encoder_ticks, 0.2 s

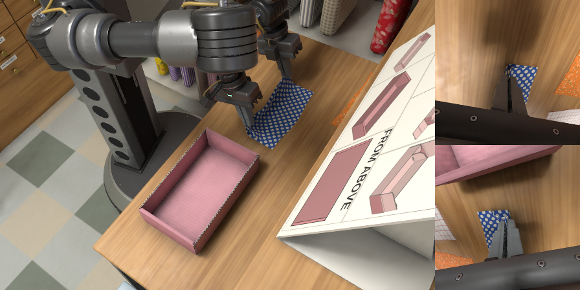R joints 107 4 -119 132 -71 -17 138, 415 -114 51, 30 -7 -95, -93 21 -31, 3. L joints 106 8 -118 123 -63 -18 -81, 459 78 50, 31 -7 -95, 93 -21 32, 3. Torso joints 627. Base. Camera 647 -710 887, -27 49 -83, 92 38 -8
3269,2091,689,3554,1241,1850,3617,3,3249,2139,706,3448,1327,1838,1126,3,627,0,0,2048

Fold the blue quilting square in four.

3271,2027,646,3580,1243,1800,3703,1,3233,2131,689,3488,1320,1768,1173,1,627,0,0,2048
